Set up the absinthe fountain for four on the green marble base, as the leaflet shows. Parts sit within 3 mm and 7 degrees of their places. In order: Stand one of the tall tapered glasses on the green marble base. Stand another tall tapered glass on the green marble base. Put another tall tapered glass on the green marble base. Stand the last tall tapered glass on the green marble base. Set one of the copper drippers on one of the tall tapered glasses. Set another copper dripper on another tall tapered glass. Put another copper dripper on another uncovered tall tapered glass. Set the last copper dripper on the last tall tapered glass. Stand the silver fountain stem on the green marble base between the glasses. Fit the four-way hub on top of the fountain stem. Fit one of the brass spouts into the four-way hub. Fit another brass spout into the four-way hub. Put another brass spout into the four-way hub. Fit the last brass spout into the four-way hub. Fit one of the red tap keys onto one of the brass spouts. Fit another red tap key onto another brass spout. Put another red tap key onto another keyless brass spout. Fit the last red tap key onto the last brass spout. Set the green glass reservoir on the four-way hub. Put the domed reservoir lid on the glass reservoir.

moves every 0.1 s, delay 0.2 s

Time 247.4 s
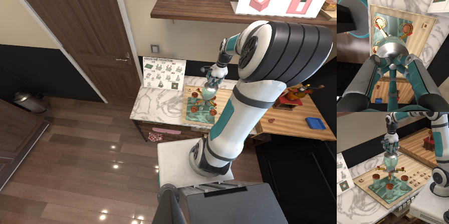C560 R581640387504600504580494560019t500483647i517494645m510515645r490514646l484495645e555533296

Rm501500499r499500499
Rt500495500i505498500m503504500r497504500l495498500
Rt500492500i507498501m505507501r496506500l492497501
Ri507498502r497505501l493497502
Rt500497500i504499502m503503502l496499502
Ri501500501m500500501
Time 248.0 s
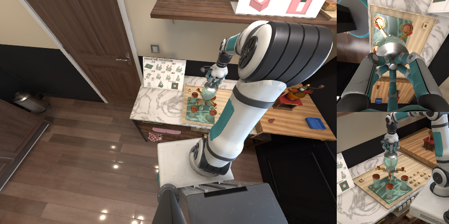C560 R581640387504600504580494560029t500477647i522493645m514519645r487518646l479493645e554533296

hold
hold
R501491499t500498500i501499500m501501500r498502500l499499500
R501482498t500494500i505498500m503504500r496505500l495498500
R499475493t500491500i508497500m505507500r494507500l492497500
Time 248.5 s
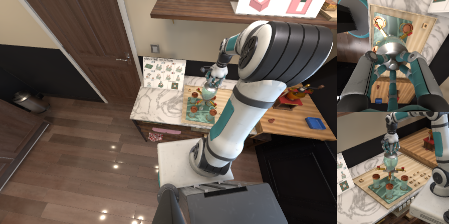C560 R581639387504600504580494560033t500475647i524492646m515520646r486520647l476493646e554533295

R497473486t500489500i510497500m506509500r493509500l489497500
R494477474t500489500i511497500m507510500r493510500l488496500
R492483463t500489500i512496500m507510500r493510500l488496500
R491489457t500489500i512496500m507510500r493510500l488496500
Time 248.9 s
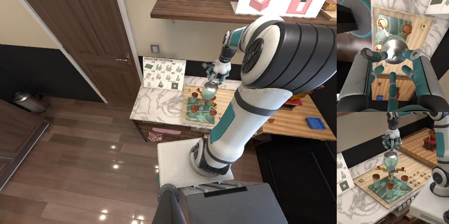C560 R580629381504600505580494560055t500464647i533489646m521528646r479529647l466489646e552530286

R490493456t500488500i512496500m507510500r493510500l488496500
R491496459t500490500i510497500m506509500r494509500l490497500
R492498464r496506500
R495499474
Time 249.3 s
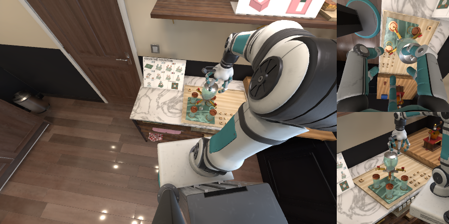C560 R576626365504600505580494560079t500452647i545485646m528538646r472538647l454485646e548527273

R498499484
R500500493
hold
hold
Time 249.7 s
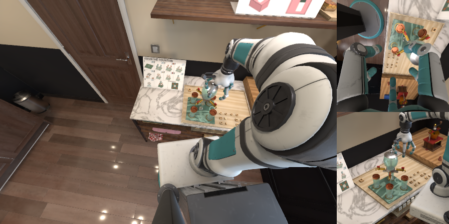C560 R574625355504600505580494560089t500448647i550484646m531543646r469543647l450484646e545527261

hold
hold
hold
hold
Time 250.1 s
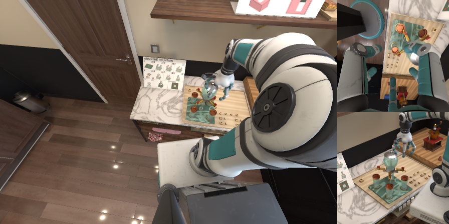C560 R573625355504600505580494560089t500448647i550484646m531543646r469543647l450484646e545527261

hold
hold
hold
hold
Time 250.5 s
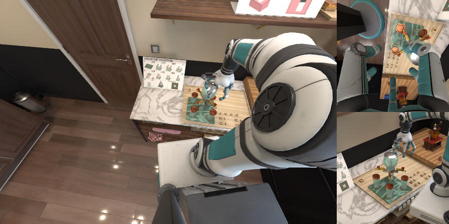C560 R573625355504600505580494560089t500448647i550484646m531543646r469543647l450484646e545527261

hold
hold
hold
hold
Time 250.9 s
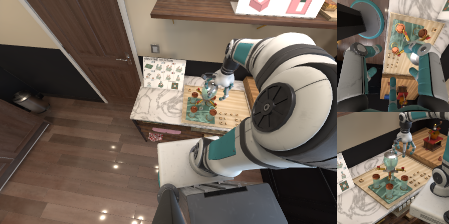C560 R573625355504600505580494560089t500448647i550484646m531543646r469543647l450484646e545527261

done
